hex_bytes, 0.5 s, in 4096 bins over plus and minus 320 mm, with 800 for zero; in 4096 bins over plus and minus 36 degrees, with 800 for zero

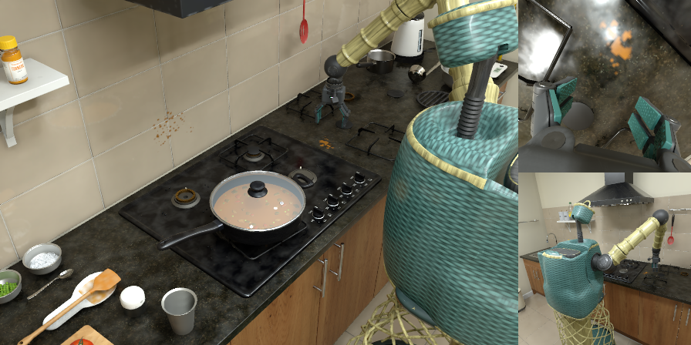R 273 1051 1813, 0 100 0, -94 0 34, 95. Base. Camera 1098, -1 58 81, 100 1 0

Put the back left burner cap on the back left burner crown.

673712856800800800278800800800
